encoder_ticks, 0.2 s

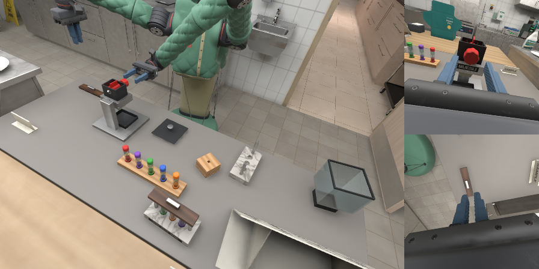R joints 142 66 -122 116 -66 97 -30, 617 -404 302, 0 0 -100, 97 -25 0, 12. L joints 127 0 -127 129 -163 95 139, 641 -170 190, 97 -25 1, -25 -97 0, 51. Torso joints 487. Base. Camera 1384 248 687, -71 -7 -70, -21 97 12
3669,2801,657,3364,1300,3150,1705,12,3489,2048,602,3521,198,3129,3631,51,487,0,0,2048

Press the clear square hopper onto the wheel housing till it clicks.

3669,2801,657,3364,1300,3150,1705,12,3489,2047,602,3520,199,3129,3630,51,487,0,0,2048
